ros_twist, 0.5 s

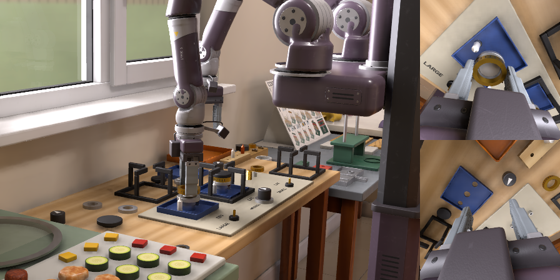R 494 -193 141, -1 0 -100, -61 -79 0, 65. L 336 176 68, -1 0 -100, 66 -75 -1, 54. Base. Camera -432 1540 514, 45 -87 -21, -88 -47 3

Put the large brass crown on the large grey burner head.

right_twist: {linear: {x: 0.000, y: 0.000, z: 0.000}, angular: {x: 0.00, y: 0.00, z: 0.00}}
right_gripper: {position: 0.065}
left_twist: {linear: {x: 0.000, y: 0.000, z: -0.017}, angular: {x: 0.00, y: 0.00, z: 0.00}}
left_gripper: {position: 0.044}
cmd_vel: {linear: {x: 0.000, y: 0.000}, angular: {z: 0.000}}
